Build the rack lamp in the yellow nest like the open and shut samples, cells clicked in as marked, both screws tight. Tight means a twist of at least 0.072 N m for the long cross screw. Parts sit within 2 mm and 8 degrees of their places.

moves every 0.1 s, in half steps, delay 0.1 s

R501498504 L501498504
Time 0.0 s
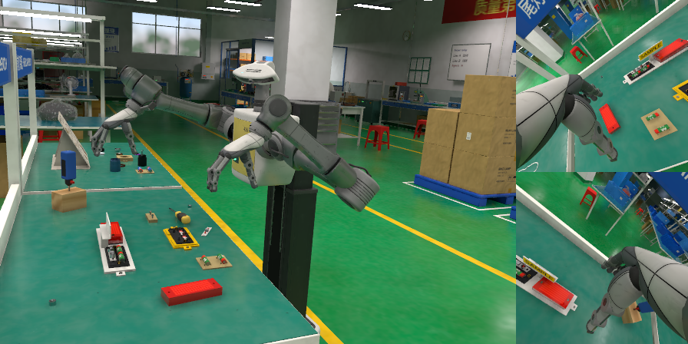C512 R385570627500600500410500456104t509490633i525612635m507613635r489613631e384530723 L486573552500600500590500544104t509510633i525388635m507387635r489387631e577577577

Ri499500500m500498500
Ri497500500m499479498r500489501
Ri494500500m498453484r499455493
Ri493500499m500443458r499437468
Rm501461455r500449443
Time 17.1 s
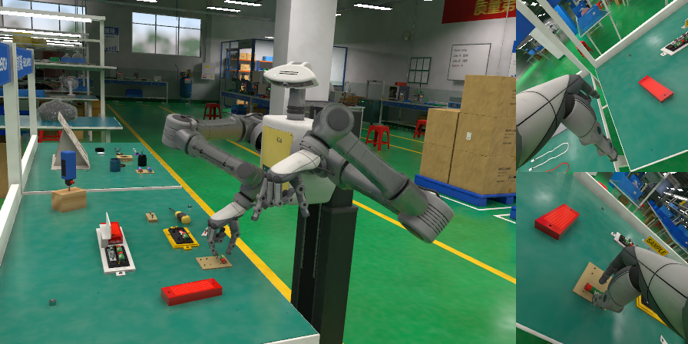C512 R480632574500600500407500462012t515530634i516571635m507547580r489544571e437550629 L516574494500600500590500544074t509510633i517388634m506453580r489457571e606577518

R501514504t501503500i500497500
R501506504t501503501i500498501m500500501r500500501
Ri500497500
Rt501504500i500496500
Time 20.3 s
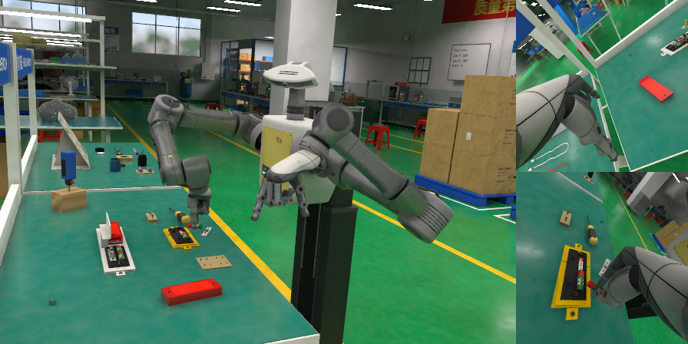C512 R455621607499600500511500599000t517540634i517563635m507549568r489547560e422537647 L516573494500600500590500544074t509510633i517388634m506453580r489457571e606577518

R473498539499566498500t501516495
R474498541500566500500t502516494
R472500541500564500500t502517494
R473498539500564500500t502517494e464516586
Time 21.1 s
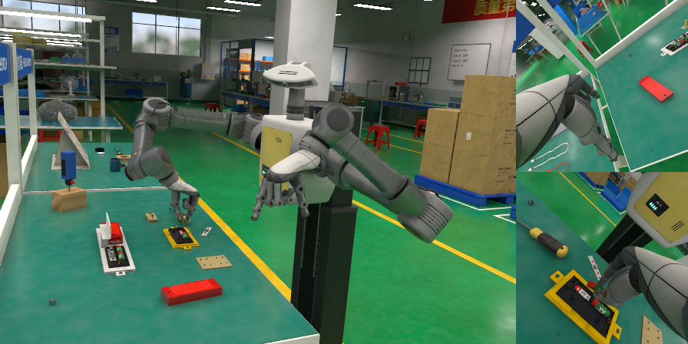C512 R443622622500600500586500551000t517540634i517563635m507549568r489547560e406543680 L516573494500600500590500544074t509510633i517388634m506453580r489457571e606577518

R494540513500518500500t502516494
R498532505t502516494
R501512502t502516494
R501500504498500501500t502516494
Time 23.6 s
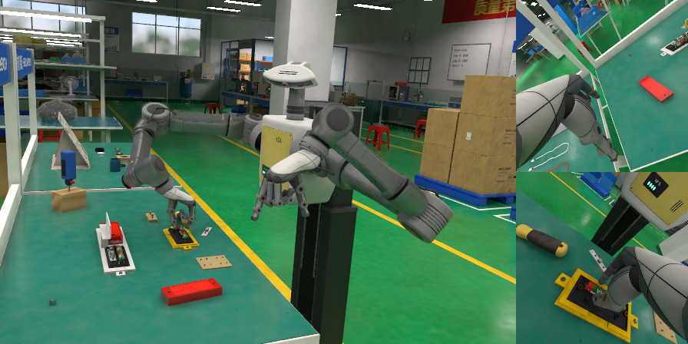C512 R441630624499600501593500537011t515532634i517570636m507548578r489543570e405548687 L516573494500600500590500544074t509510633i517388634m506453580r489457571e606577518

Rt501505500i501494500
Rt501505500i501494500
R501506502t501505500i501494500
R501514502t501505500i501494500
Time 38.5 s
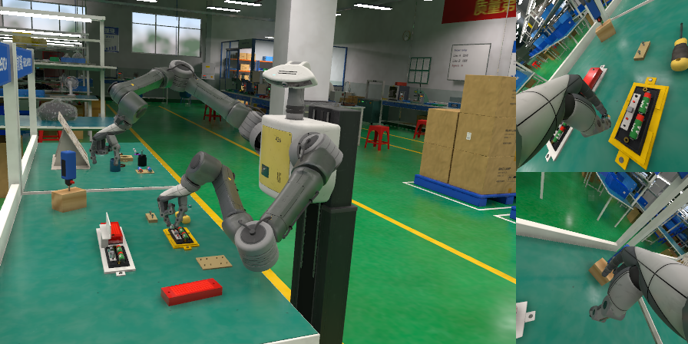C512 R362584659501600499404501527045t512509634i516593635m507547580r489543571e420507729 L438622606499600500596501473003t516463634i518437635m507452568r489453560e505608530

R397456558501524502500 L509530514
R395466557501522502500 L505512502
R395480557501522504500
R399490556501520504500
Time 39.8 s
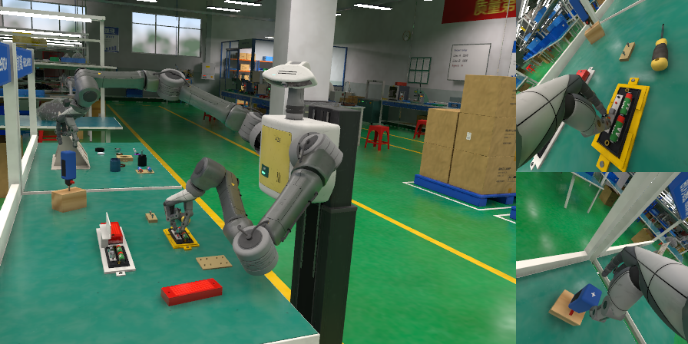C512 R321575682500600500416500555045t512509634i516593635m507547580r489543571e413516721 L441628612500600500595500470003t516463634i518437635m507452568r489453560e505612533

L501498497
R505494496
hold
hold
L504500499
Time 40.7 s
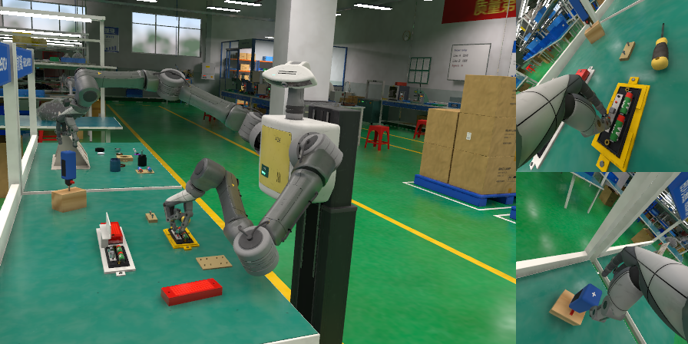C512 R321575681500600500416500555045t512509634i516593635m507547580r489543571e413515721 L441629611500600500595500469003t516463634i518437635m507452568r489453560e506612533

L501516497
L504512499
hold
hold
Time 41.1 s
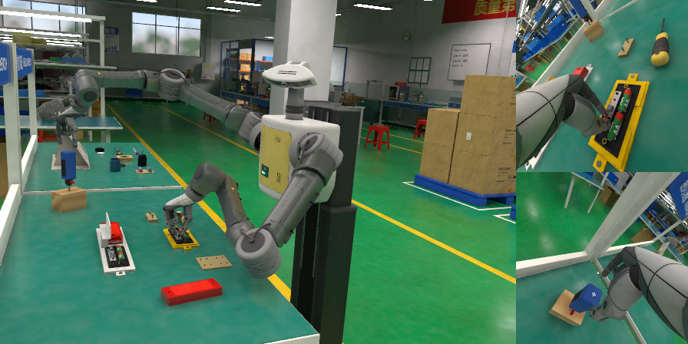C512 R321575681500600500416500555045t512509634i516593635m507547580r489543571e413516721 L440632611500600500595500469003t516463634i518437635m507452568r489453560e508614533

L502498499
hold
Lt501494499i500505499
Lt500499500i500501500
Lt500501500i500499500
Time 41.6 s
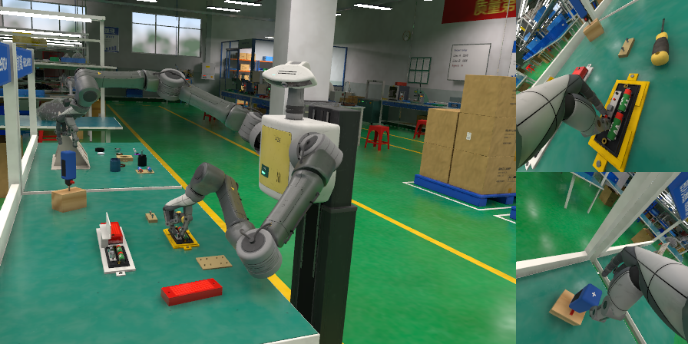C512 R321575681500600500416500555045t512509634i516593635m507547580r489543571e413516721 L440632611500600500595500470003t516463634i517436635m507452568r489453560e508614533

hold
Lt500501500i500499500
Lt500501500
Lt499506500i500495500m500500501
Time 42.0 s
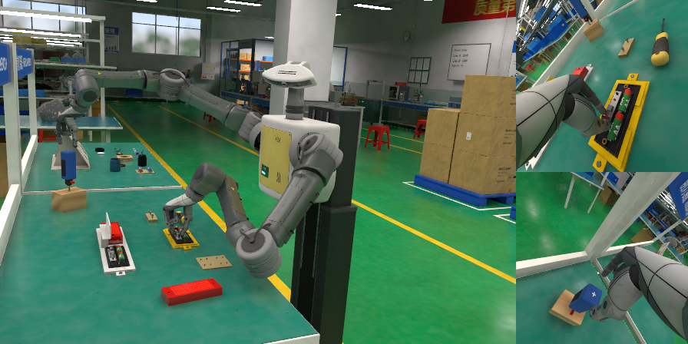C512 R321575681500600500416500555045t512509634i516593635m507547580r489543571e413516721 L440632611500600500595500470005t516464634i517435635m507452568r489453560e508614533

Lt499508500i500494500m500500502r500502505
Lt499508500i499495500m500501508
Lt499508500i499498500m500500506r500501506
Lt498508500m500500503r500501506
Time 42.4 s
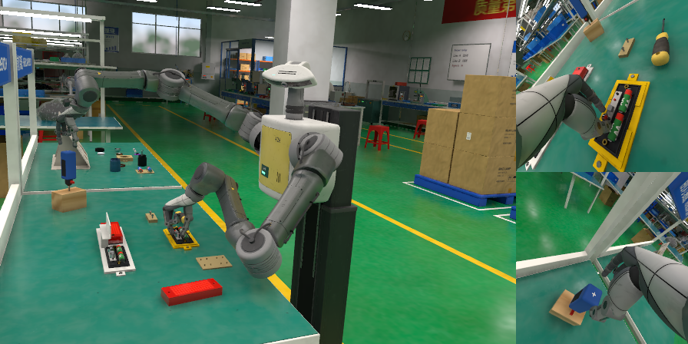C512 R321575681500600500416500555045t512509634i516593635m507547580r489543571e413515721 L440632611500600500595500470010t516467634i517429636m507452571r489455564e508614533

Lt499508501m500502504r500501505
Lt499508501m500502504
Lm500500505r500501502
Lt499508502m500500502
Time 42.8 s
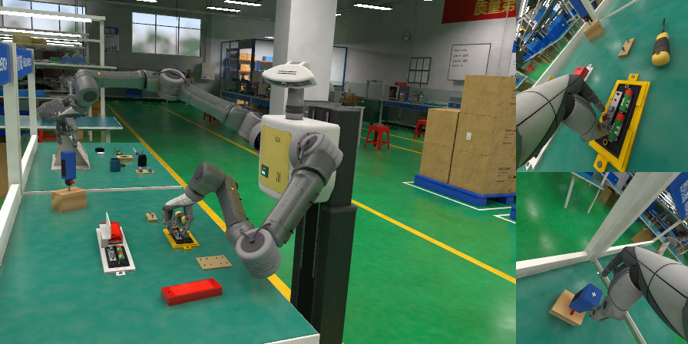C512 R321575681500600500416500555045t512509634i516593635m507547580r489543571e413515721 L440631611500600500595500470012t515469633i517428636m507454577r489456570e508614533

L504498501m499499502
L504492501
L506480500
L505464509500502500500t499507501
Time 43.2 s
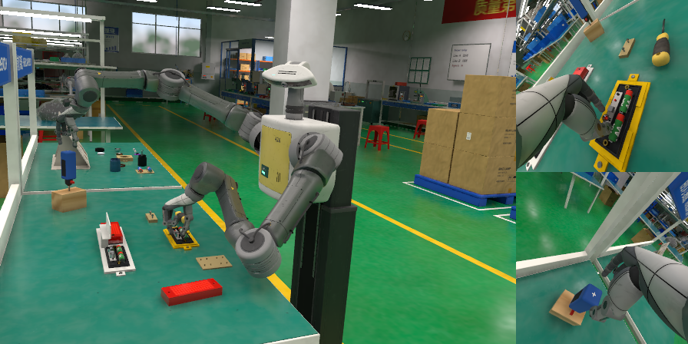C512 R321575681500600500416500555045t512509634i516593635m507547580r489543571e413515721 L440631611500600500595500469013t515470634i517428636m507453580r489457572e507614533

L503450522500506500500t500502501
L499454553500516500500t501497500i500499500
L497474590500528500500t501495499
L495490616500536500500
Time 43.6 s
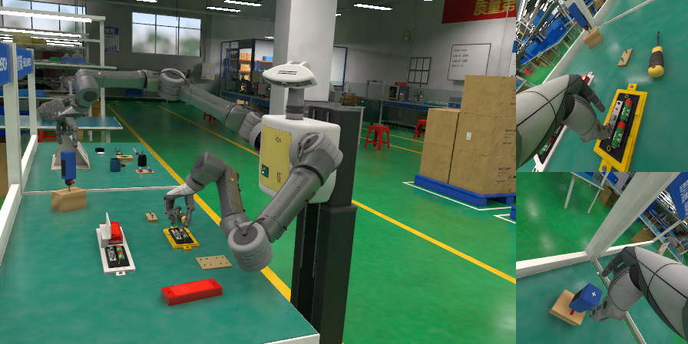C512 R322575681500600500416500555045t512509634i516593635m507547580r489543571e413515721 L440623616500600500594500465019t514475635i517428636m506453580r489457572e500610535

L497496626500540500500
L497498628503540501500
L499500627503540501500
L499498625503540501500
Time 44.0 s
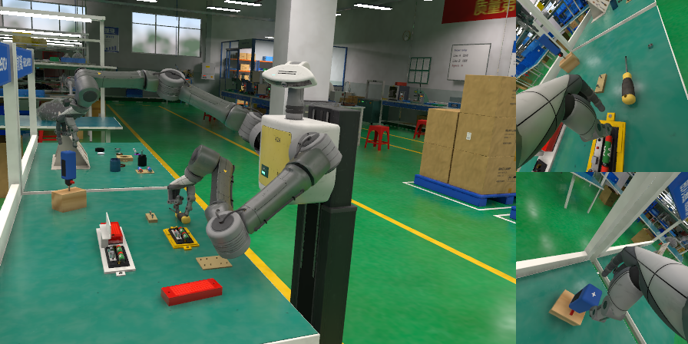C512 R321575682500600500416500555045t512509634i516593635m507547580r489543571e413515721 L439622641500600499581499441015t515472634i517427636m506453580r489457572e485608550

L497498626502540499500
L495498628502540499500
L497498628503540501500
R504498499 L497498626503540501500
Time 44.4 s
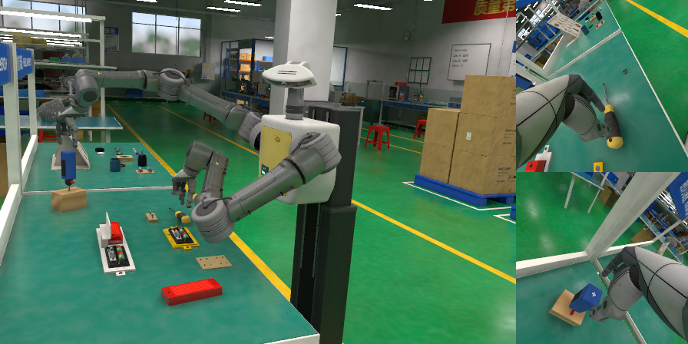C512 R321575681500600500416500555045t512509634i516593635m507547580r489543571e413515721 L438622667501600499560498420015t515472634i517427636m506453580r489457572e473603568

L497498626503540501500e454450588
Re498500488 L499500625503540501500e449416579
L497504620503538501500e450394576
L498518592504530501500e464408563
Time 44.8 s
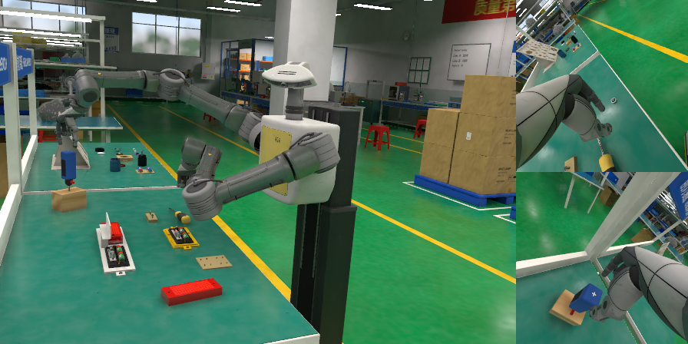C512 R321575682500600500416500555045t512509634i516593635m507547580r489543571e413515720 L437622694501600498535498406015t515472634i517427636m506453580r489457572e462592587

L499534553504516501500e483448536
L498534520e494480513
L499520503503500501500
hold
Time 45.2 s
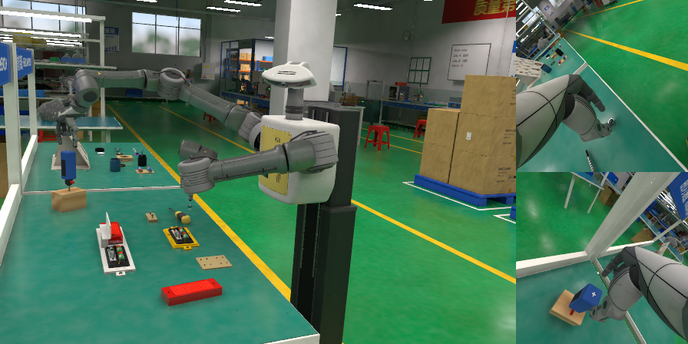C512 R321575682500600500416500555045t512509634i516593635m507547580r489543571e413515720 L437628707501600499522499402015t515472634i517427636m506453580r489457572e457578596

hold
hold
L501514497t500498500i499503500e499496498
L501530496t500497499i500504499r500500499e497486497
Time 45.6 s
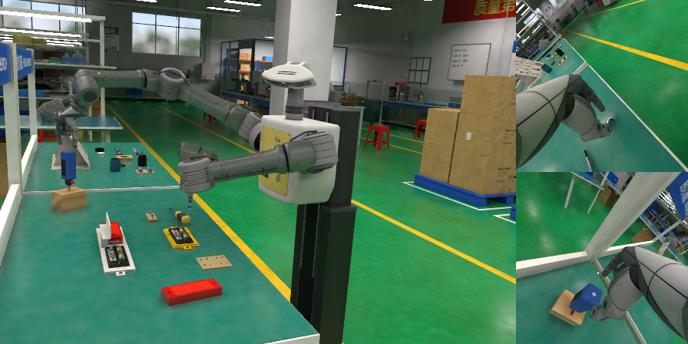C512 R321575681500600500416500555045t512509634i516593635m507547580r489543571e413515720 L436629707500600500522500402015t515472634i517427636m506453580r489457572e457578596

L501532497503502501500t500500501i500502500r500499500e496484499
L502524499t500498500i500502500e497488499
L502514499t501497500i500504500e497488503
Lt501495500i500505500e497484503
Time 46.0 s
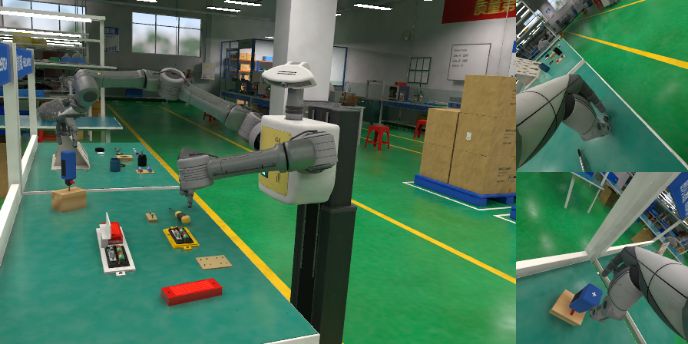C512 R321575681500600500416500555045t512509634i516593635m507547580r489543571e413515720 L436635707500600500521501402013t515470634i517430636m506453580r489456571e457576596

Li500505500
L504498499t500496500i500505500r500501500
L504500499t501496500i501505500
Lt500500499i500502500
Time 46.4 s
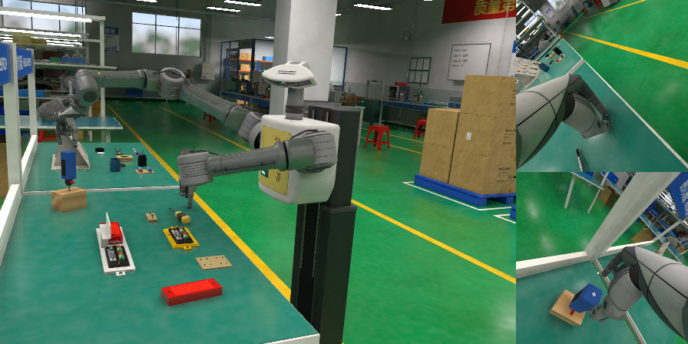C512 R321575681500600500416500555045t512509634i516593635m507547580r489543571e413514720 L436636707500600501521501402005t516465634i517436636m506453580r489456572e456574596

Lt500496499i501505498m500500499r500500499
L502494499t501491498i501509497m500500497r500500497e497486503
L502488499t501488497i502510496m501500496r500500497e494472506
L504478499t501488496r500500497e492456503
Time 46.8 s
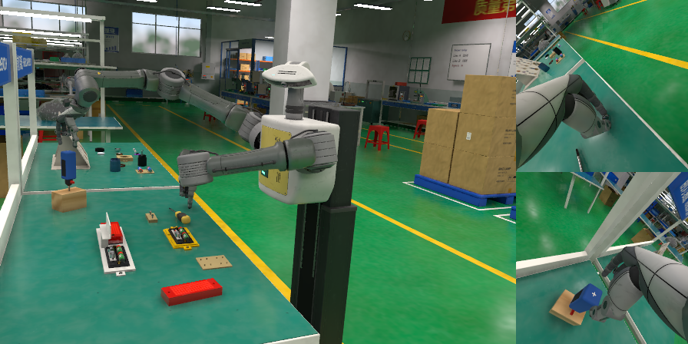C512 R321575681500600500416500555045t512509634i516593635m507547580r489543571e413515720 L436635707500600501521501402003t516465634i517438635m506453579r489457570e456573596

L503468497t501488496i502511496m500500497r500500497e492440501
L502450489500502500500t501488497m500500497r500500497
L501438472500506500500t501489497m500500497r500500497
L503448434500514500500t501489497m500500497r500499497
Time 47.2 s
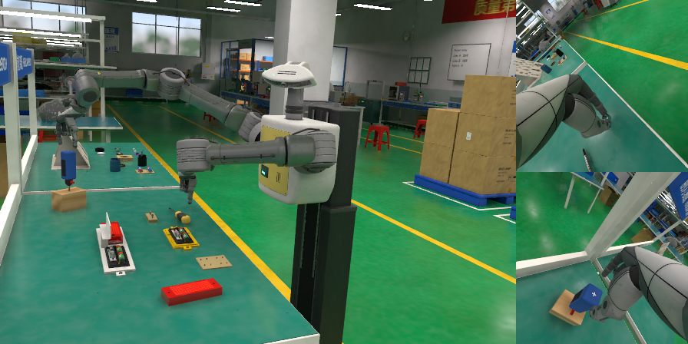C512 R321575681500600500416500555045t512509634i516593635m507547580r489543571e413515720 L436629706500600500520500402002t516464634i518438635m507453575r489457566e455562595

L502468394500524500500
L503484372499530498500t501488497m500500497r500499497
L503494366499532498500
L503500366497532499500t501488497m500500497r500499498
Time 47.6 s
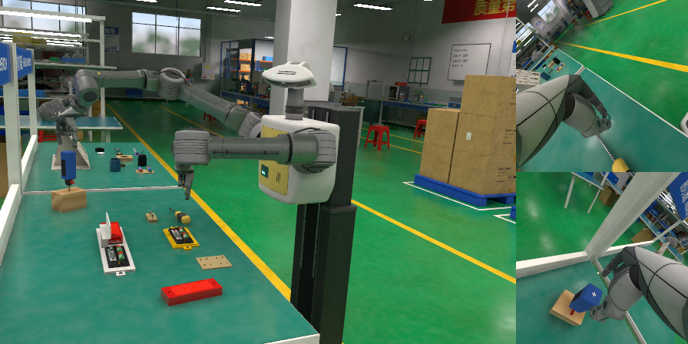C512 R321575681500600500416500555045t512509634i516593635m507547580r489543571e413515720 L436622688499600501506501400002t516464634i518438635m507453571r489456563e456554578

L503500368497532499500
L503500368497532499500t501488496i501511497m500499498r500498499
L505500365497532499500
L505500365497532499500e544514417
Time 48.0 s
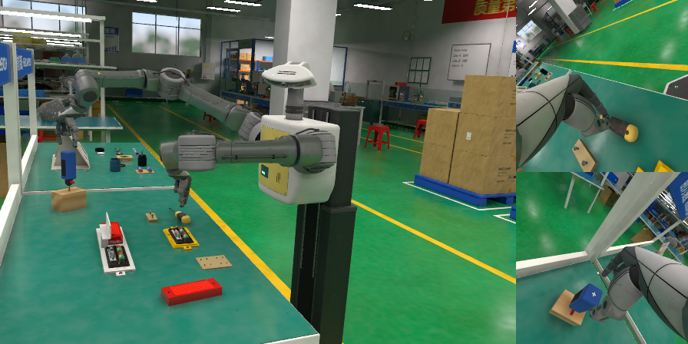C512 R321575681500600500416500555045t512509634i516593635m507547580r489543571e413515720 L436622661499600501484501401002t516463634i518438635m507452568r489454561e463555557

L503500366499532498500e545512428
L502502370499530496500
L502506381497528497500
L502526415497520499500
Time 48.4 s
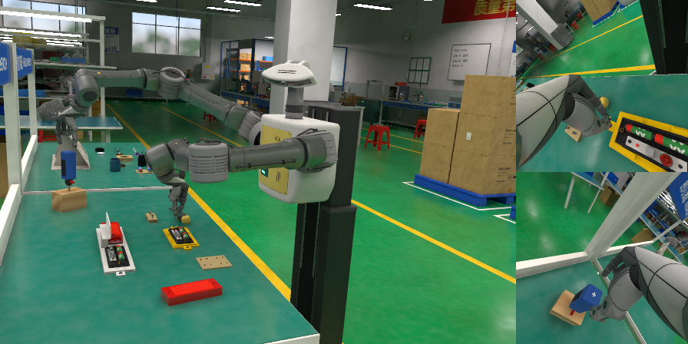C512 R321574681500600500416500555045t512509634i516593635m507547580r489543571e413513720 L436621633499600501463501407002t516463634i517437636m507452568r489453560e473557540

L503538453497512499500
L502532482
hold
hold
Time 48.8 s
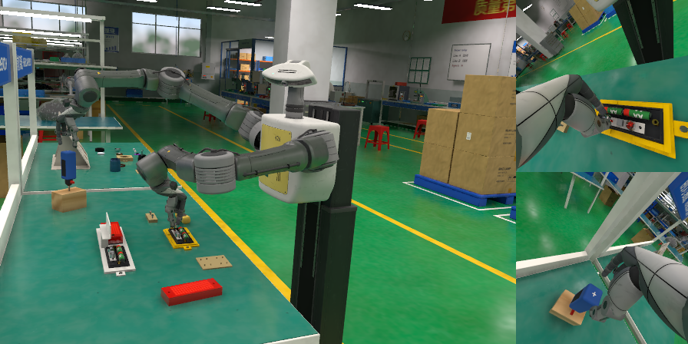C512 R321575681500600500416500555045t512509634i516593635m507547580r489543571e413514721 L436627622500600500454500411002t516463634i517437636m507452568r489453560e477562536

hold
L503508497
L503514497
L503516497
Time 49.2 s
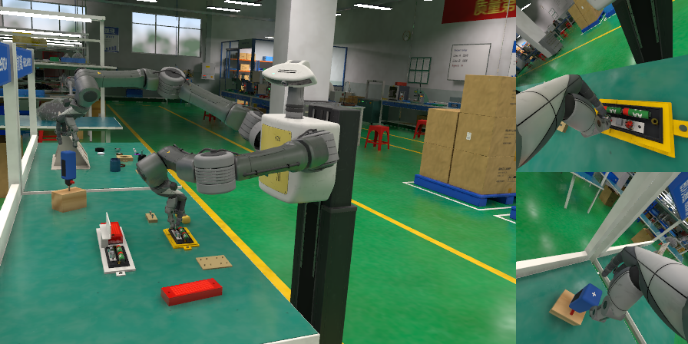C512 R321575681500600500416500555045t512509634i516593635m507547580r489543571e413514720 L436628621500600500454500411002t516463634i517437636m507452568r489453560e477562536

L504514499
hold
hold
L502498499
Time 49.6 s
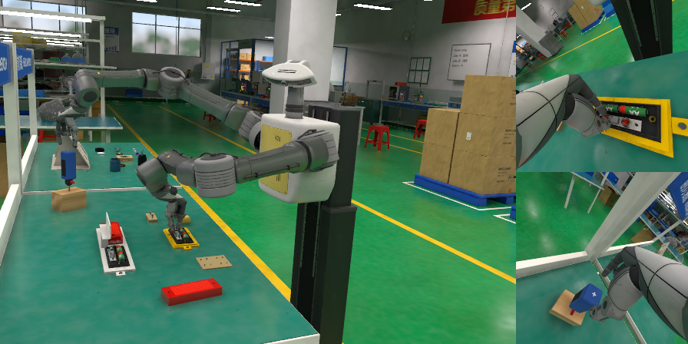C512 R321575681500600500416500555045t512509634i516593635m507547580r489543571e413514720 L436631621500600500454500411002t516463634i517437636m507452568r489453560e477564536

hold
Lt501489497i502512496
Lt501492498i502510497
Lt500497499i500504499
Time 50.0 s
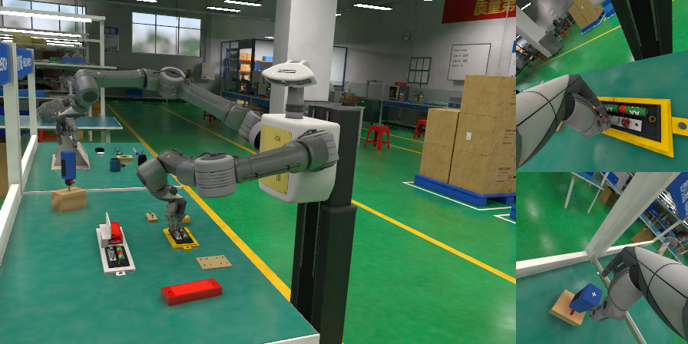C512 R321575681500600500416500555045t512509634i516593635m507547580r489543571e413514720 L436631621500600500454500411002t516463634i517437636m507452568r489453560e477564536

L502498499t500500499i500499500
Lt500500499
Lt500501500i500499500
hold
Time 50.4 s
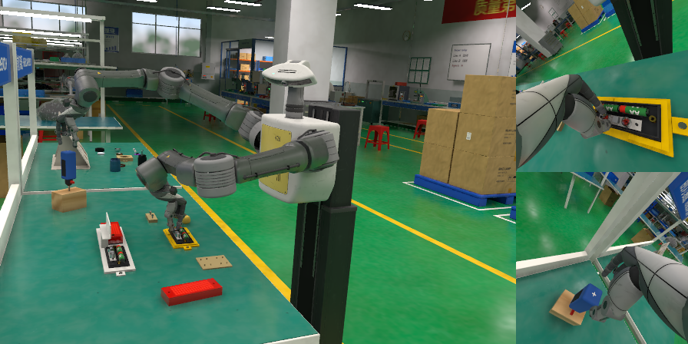C512 R321575681500600500416500555045t512509634i516593635m507547580r489543571e413514720 L436631621500600500454500411005t516464634i517436636m507452568r489453560e477564536

Lt499502500i499498499
Lt499505500i499493499m500500502r500501503
Lt499506500m500503505r500502506
Lt500503500m500500506r500503507
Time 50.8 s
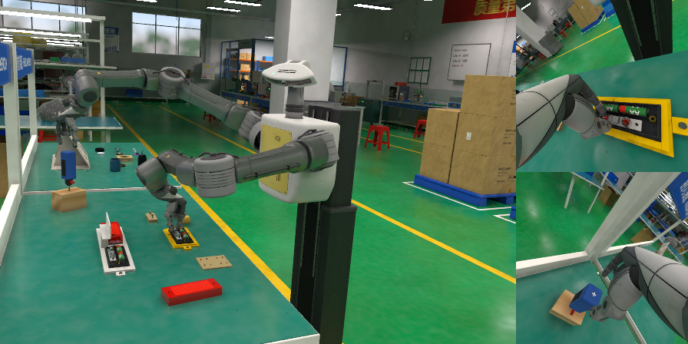C512 R321575681500600500416500555045t512509634i516593635m507547580r489543571e413514720 L436631621500600500454500411009t516467634i517433635m507452568r489454561e477564536

Li500497501m500500504r500502507
Li500497501m499498505
Lr500500503
Li499496501m500500502
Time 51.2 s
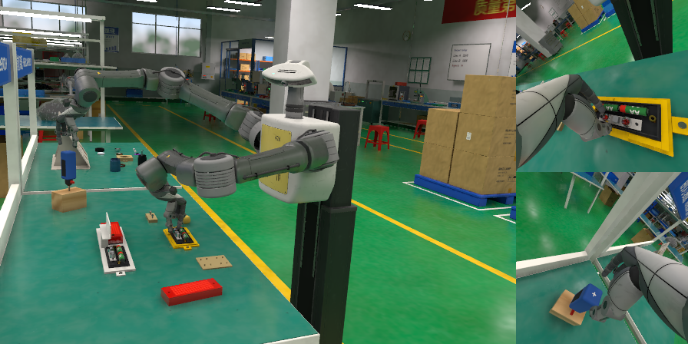C512 R321575681500600500416500555045t512509634i516593635m507547580r489543571e413514720 L436631621500600500454500411013t515470634i517430635m507452575r489457570e477564536

L504496499m500500502
L504486499i499495501m500500502
L504474501m500500502
L503460501i500498500m500500502
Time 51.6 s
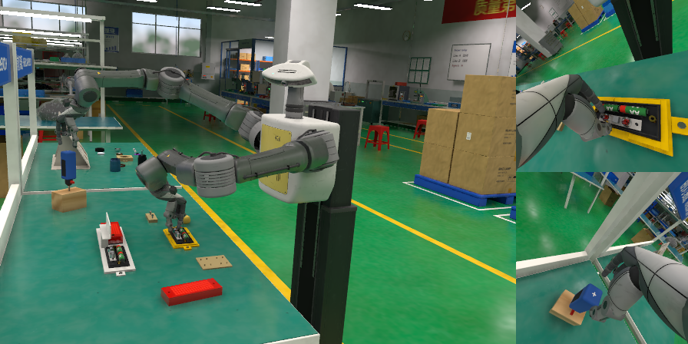C512 R321575681500600500416500555045t512509634i516593635m507547580r489543571e413514721 L436630621500600500454500411014t515470634i516428636m507452578r489457571e477563536

L502454499i500502499m500501501
L502466499m500501501
hold
hold
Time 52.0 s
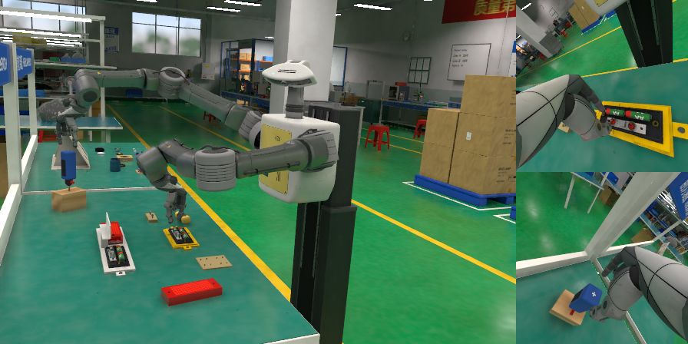C512 R321575681500600500416500555045t512509634i516593635m507547580r489543571e413514720 L436622621500600500454500411014t515470634i516428635m507453580r489457571e477559535

L504498499
L504498499
hold
L503498497t500503500i500498500
L509498471500492500500t499506500i500494500e518496479
L520498440500482500500t499509500i500491500e545490451
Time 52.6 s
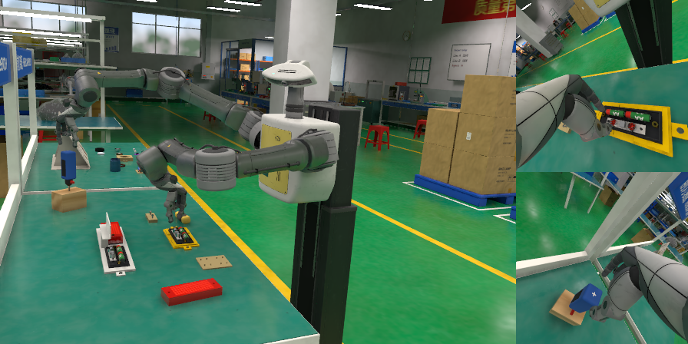C512 R321575681500600500416500555045t512509634i516593635m507547580r489543571e413514720 L436622621500600500454500411016t515472634i516427635m507453580r489457571e477559535

L529498406500474500500t498510500i500490500e574490426
L536498384500468500500t498511500i500490500e594488417
L539498374500464500500t498511500i500490500e609486416
L539498374500464500500t498511500i500489500e614486425
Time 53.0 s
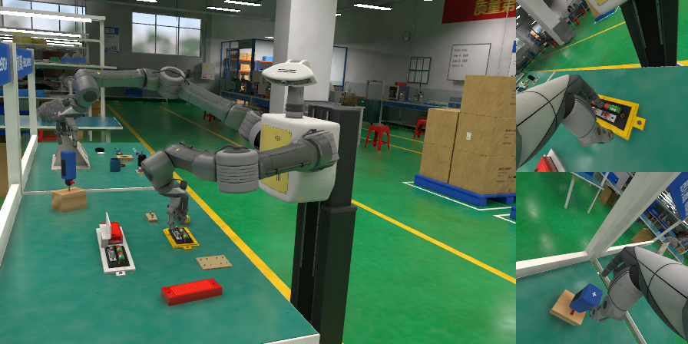C512 R321575681500600500416500555045t512509634i516593635m507547580r489543571e413514720 L442622600500600500473500404035t513485634i516414635m507453580r489457571e492556521

L538498375500464500500t499508500i500491500e613486436
L535498374500464500500t499505500e612480449
L537500373500464500500
L537498373499464498500
